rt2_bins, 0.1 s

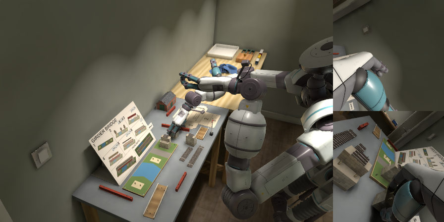R 811 -114 893, 34 2 -94, 35 93 15, 31, tips 21 31 153, 29 83 154, 5 84 154. L 636 188 1489, 56 -82 11, -80 -51 31, 119, tips 21 14 152, 30 -130 154, 6 -130 154. Camera 504 1187 1939, 22 -81 -55, -97 -25 -2

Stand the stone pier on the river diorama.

0 128 128 132 128 128 128 219 128 128 128 128 128 128 128 128 128 128 128 128 128 128 128 0 128 128 128 128 128 128 128 128 128
